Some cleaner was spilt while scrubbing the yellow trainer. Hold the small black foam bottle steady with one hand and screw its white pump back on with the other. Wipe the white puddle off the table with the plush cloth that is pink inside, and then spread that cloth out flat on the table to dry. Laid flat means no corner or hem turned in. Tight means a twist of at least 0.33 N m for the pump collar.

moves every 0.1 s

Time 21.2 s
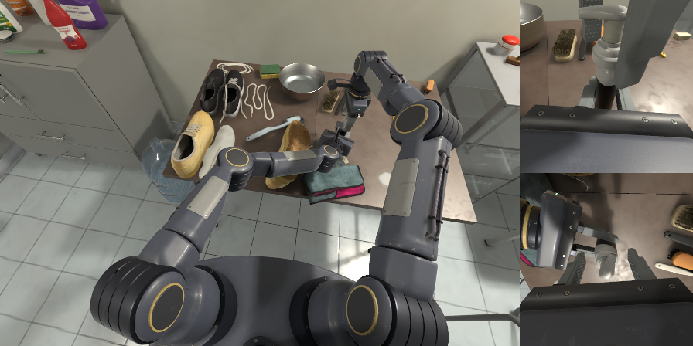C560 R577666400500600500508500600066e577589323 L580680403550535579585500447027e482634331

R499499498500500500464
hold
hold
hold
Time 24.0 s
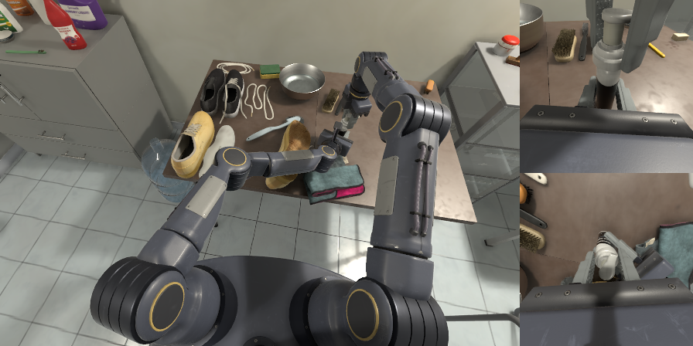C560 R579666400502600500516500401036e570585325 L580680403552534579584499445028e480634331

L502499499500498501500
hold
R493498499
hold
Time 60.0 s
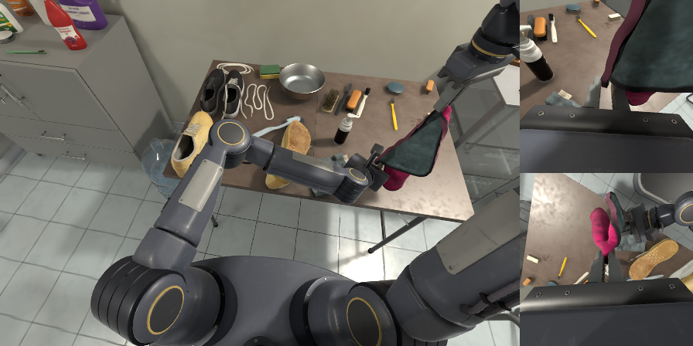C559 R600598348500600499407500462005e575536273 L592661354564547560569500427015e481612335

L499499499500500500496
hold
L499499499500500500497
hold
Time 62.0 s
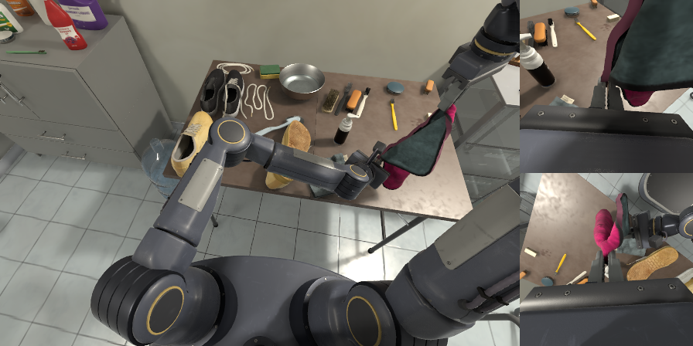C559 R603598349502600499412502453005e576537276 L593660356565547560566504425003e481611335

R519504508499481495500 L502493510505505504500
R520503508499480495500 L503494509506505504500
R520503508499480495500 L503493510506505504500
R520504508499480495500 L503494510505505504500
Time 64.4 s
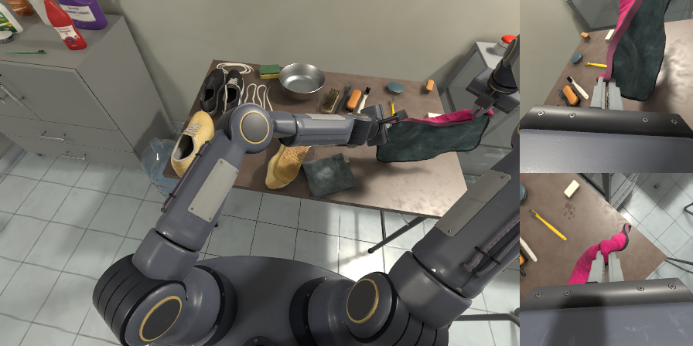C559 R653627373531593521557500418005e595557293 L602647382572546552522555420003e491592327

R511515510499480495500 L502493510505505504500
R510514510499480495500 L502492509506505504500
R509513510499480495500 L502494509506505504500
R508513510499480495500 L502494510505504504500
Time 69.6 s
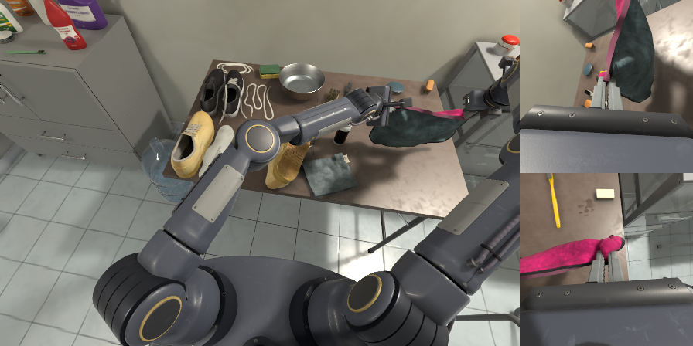C559 R664642385525589538596482479005e607574297 L606641394573548548499571430003e495604326

hold
hold
hold
hold
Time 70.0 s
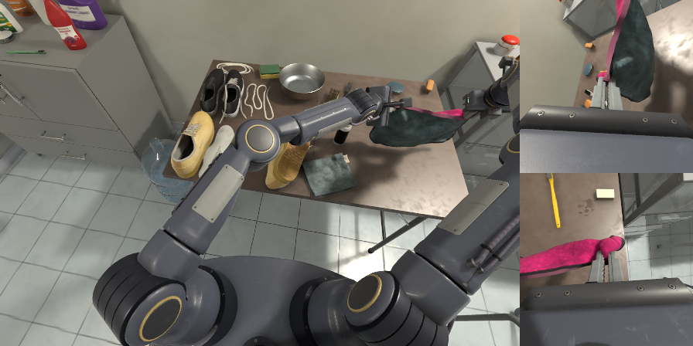C559 R664642385525589538596482479005e607574297 L606641394573548548499571430003e495604326

hold
hold
hold
hold
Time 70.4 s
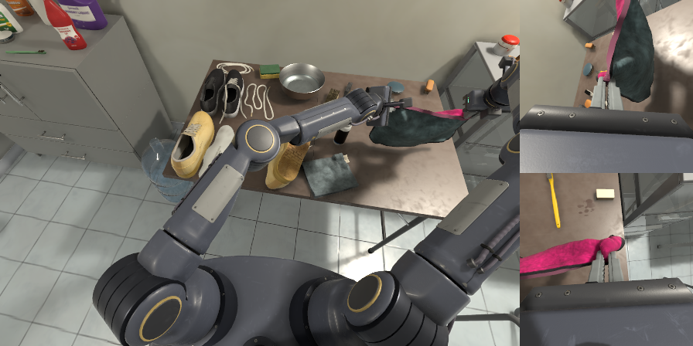C559 R664642385525589538596482479005e607574297 L606641394573548548499571430003e495604326

hold
R497506493500499498500 L498505493499500501500
R496513487500500497500 L497513487498499502500
R495520481500501497500 L496521481496497503500
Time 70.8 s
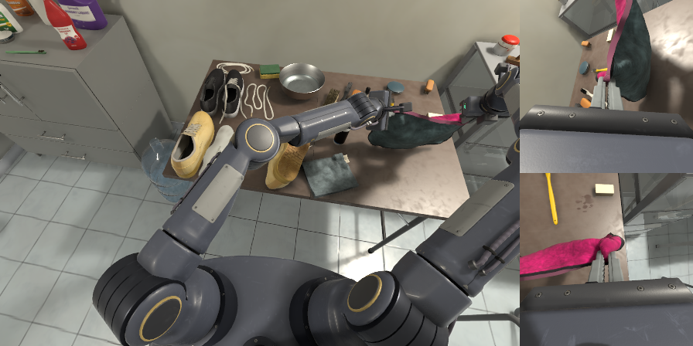C560 R663646381527588538596480478005e607572295 L606645391572550548499570428003e495603326

R494523478499501497500 L495524479495496504500
R494525476498501496500 L495526477495497505500
R495524474498502495500 L495525475496497505500e506489494
R495522473498502495500 L495524474496497505500e507489493
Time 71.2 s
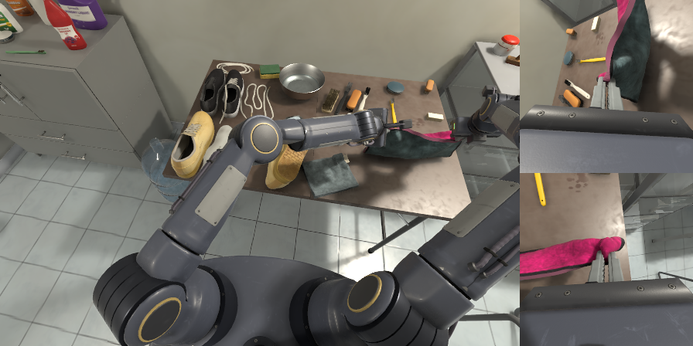C559 R661655373532588536594475477005e606567292 L605654383567557548498565424003e496599325

R495522472497502495500 L495524473495497504500e508491493
R495521472497501495500 L495524474495497504500e507496494
R494522472496502495500 L495524473495498505500
R495521471497502495500 L495523473496498505500
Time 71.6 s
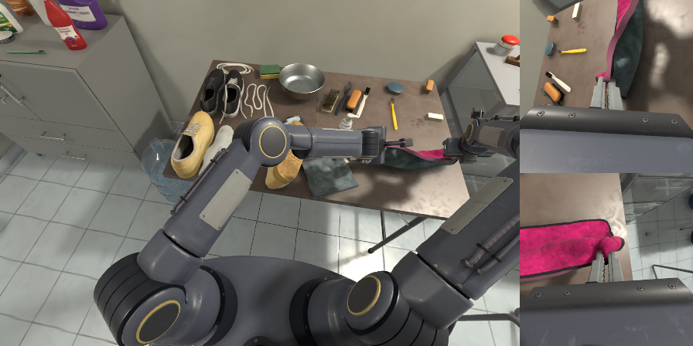C559 R659666360539587531591468475005e602564293 L603666372560565546497559420003e499595322

R495521472497502495500 L494523473496498504500
R496521472497502495500 L495523474495498504500
R495522472496502495500 L495523474495497505500
R495522472496502495500 L495524473495497505500
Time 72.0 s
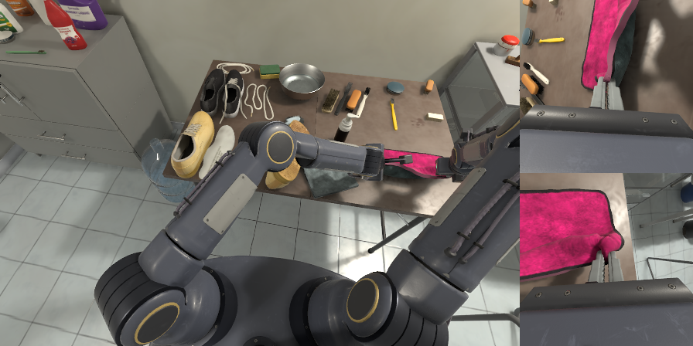C559 R657676349545585526588461474005e596564299 L601676361554572544497554416003e502595320

R495521471497502495500 L496523473495497504500
R495521471497502495500 L495523473495497504500
R495521472497502495500 L495522474495498504500
R496517476497502495500 L496519478496498504500
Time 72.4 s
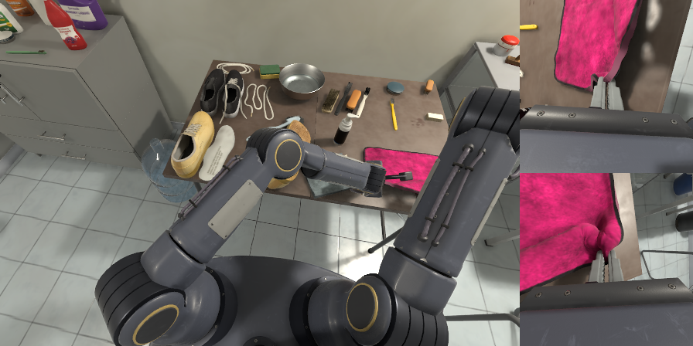C559 R656684339550584522586455474005e586569310 L600684352549577541497549413003e506597317

R497513482498501496500 L497514483497498503500
R498507490 L498508489
hold
hold
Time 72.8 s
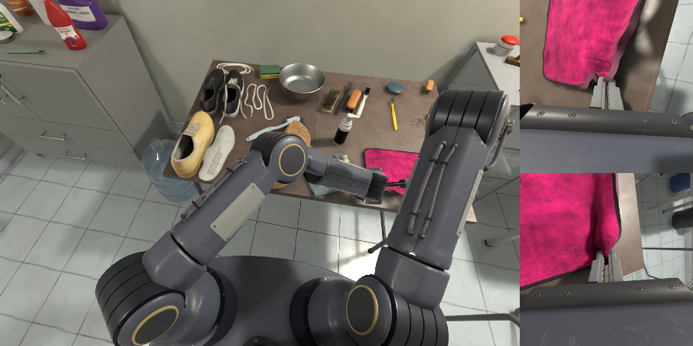C559 R655688334553582520584452474005e581573315 L599689347546579540497547412003e508598316

hold
hold
hold
R500498499 L499499500
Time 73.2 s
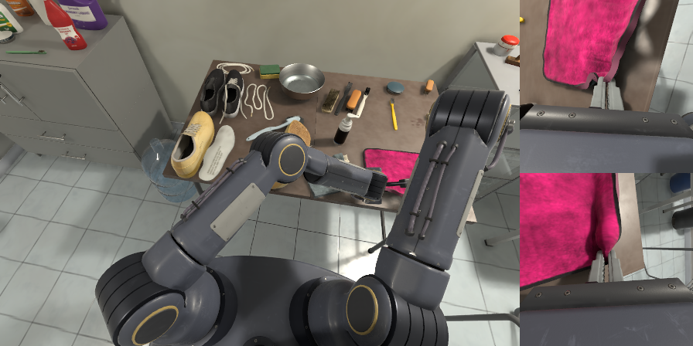C559 R655688334553583520584452474005e582573315 L599689348546579540497547412003e508598316

hold
L499499500
hold
hold
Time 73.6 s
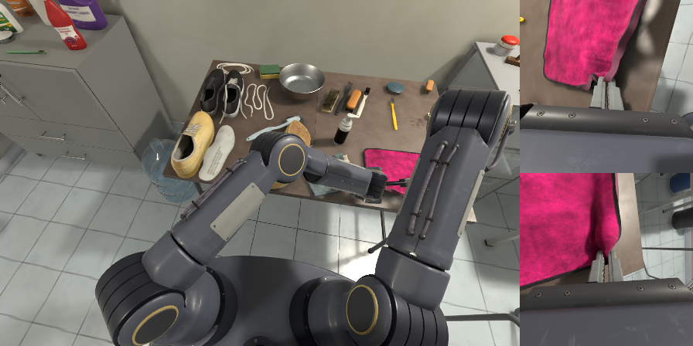C559 R655687334553583520584452474005e582573315 L599689348546579540497547412003e507599316

hold
R498499500500500500525 L499497497500500500525
L499495496
R498498499 L499495497
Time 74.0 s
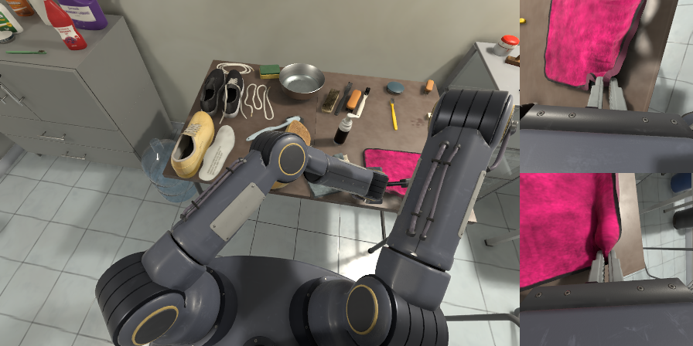C559 R655688334552583520584453474005e582573315 L600688347546579540497547412016e507598316

R498497498 L498497497
R496492497 L495496493
R493487495 L492493488500500500522
R491480493 L488488488
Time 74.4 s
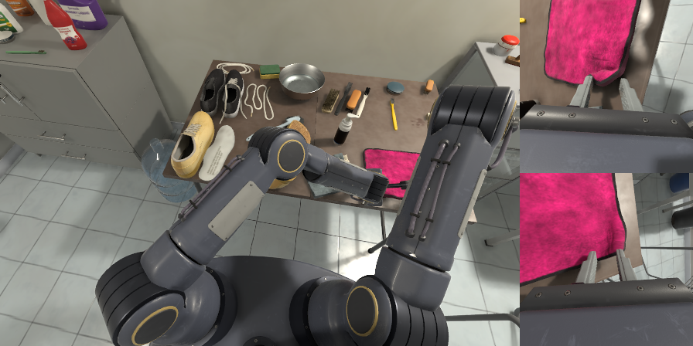C559 R653684333553583520584453474030e580571314 L597686344546579540497547412049e507595315

R491477492500500502500 L485484492
R495479492499499507500 L483479498
R498482494499498511500 L483478502
R503480496499497512500 L482476504
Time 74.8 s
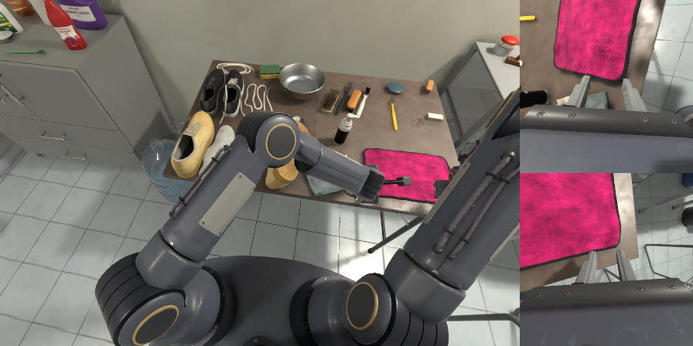C559 R652677331545587520588460475030e589559300 L592679344546579540497547412050e502585317

R503476497499496513500 L480474506
R503475497498496513500 L478473508
R503475497498496515500 L478473509
R502475498499496516500 L478473509
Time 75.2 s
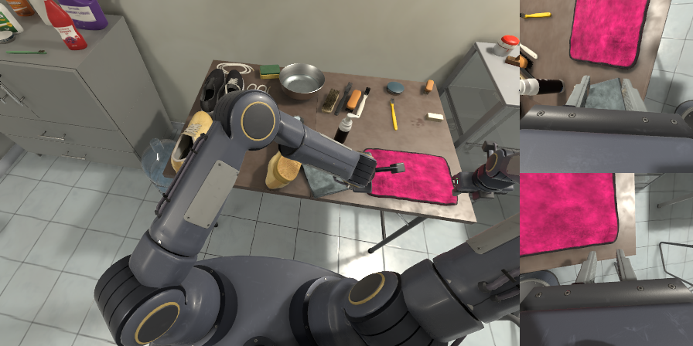C559 R654666330524595519596479482030e606555275 L582667348546579540497547412050e493576319

R502478498500496514500 L482477507
R500484498500497510500 L487484504
R499491499499498506500 L493491502
hold
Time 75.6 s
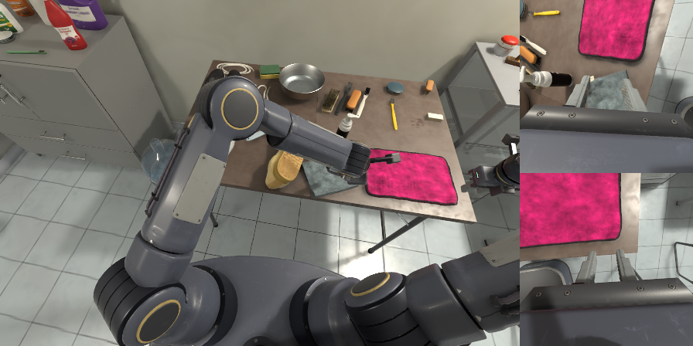C559 R654661329511598519599491485030e610556268 L578661349546579540497547412050e486571320

hold
hold
R499499499
hold
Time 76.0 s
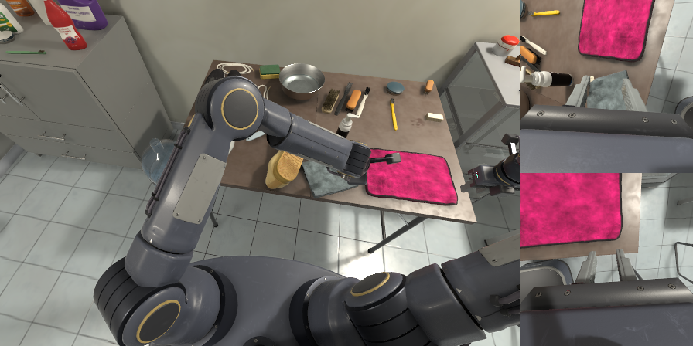C559 R654661329511598519599491485030e610556268 L578661349546579540497547412050e486571320

hold
hold
hold
hold
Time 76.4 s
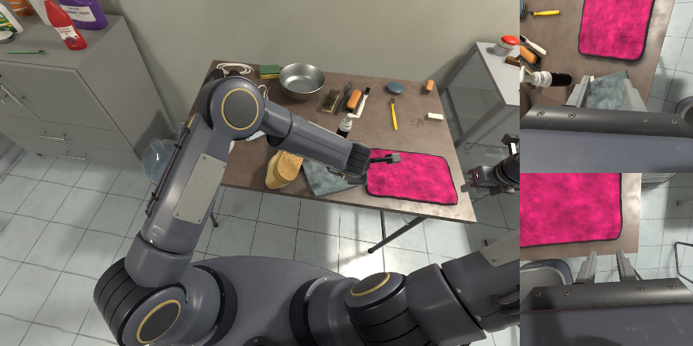C559 R654661329511598519599491485030e610556268 L578661350546579540497547412050e486571320

hold
hold
hold
hold
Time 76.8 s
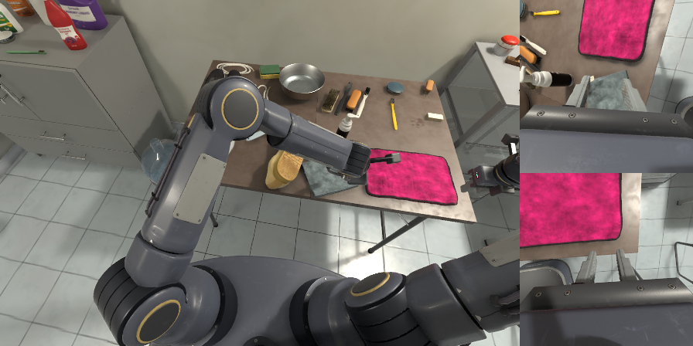C559 R654661329511598519599491485030e610556268 L578661350546579540497547412050e486571320

hold
hold
hold
hold
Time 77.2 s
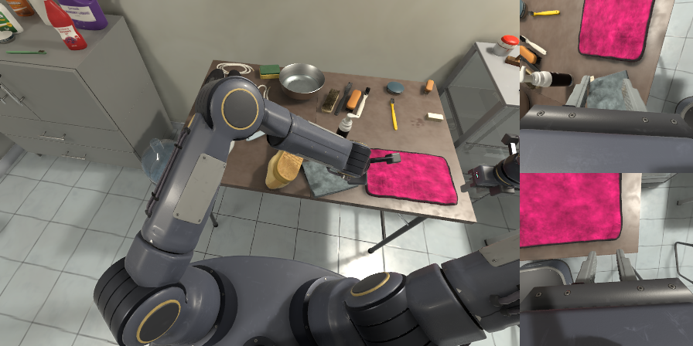C559 R654661329511598519599491485030e610556268 L578661350546579540497547412050e486571320

done
